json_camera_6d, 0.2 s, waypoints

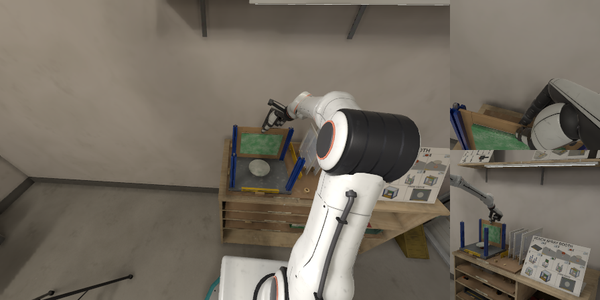R 212 -115 896, -37 59 71, 20 -70 69, 0, tips 22 58 176, 23 77 179, 9 64 89, -14 61 79, -31 59 73. Base. Camera 821, 0 -72 -70
{"arm": {"position": [0.212, -0.115, 0.896], "rotation": [-0.905, -0.401, -0.139, 0.204, -0.698, 0.686], "gripper": 0.000, "thumb": [0.022, 0.058, 0.176], "index": [0.023, 0.077, 0.179], "middle": [0.009, 0.064, 0.089], "ring": [-0.014, 0.061, 0.079], "little": [-0.031, 0.059, 0.073]}, "base": [0.000, 0.000, 0.000]}

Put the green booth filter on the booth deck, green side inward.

{"arm": {"position": [0.212, -0.113, 0.897], "rotation": [-0.909, -0.393, -0.140, 0.198, -0.702, 0.684], "gripper": 0.000, "thumb": [0.022, 0.057, 0.176], "index": [0.023, 0.079, 0.179], "middle": [0.009, 0.064, 0.089], "ring": [-0.015, 0.061, 0.080], "little": [-0.030, 0.059, 0.073]}, "base": [0.000, 0.000, 0.000]}
